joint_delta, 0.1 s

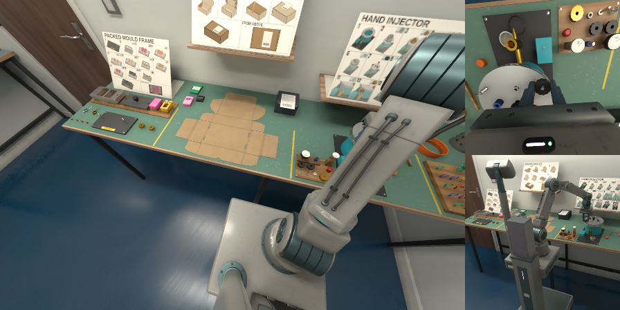R joints 11 28 -25 97 14 58 139, 506 -249 129, 0 1 -100, 0 100 1, 30. Torso joints 463. Base. Camera -10 168 634, 51 14 -85, 26 -97 0

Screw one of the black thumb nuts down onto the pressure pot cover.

R474507464501523501637492 B500500500
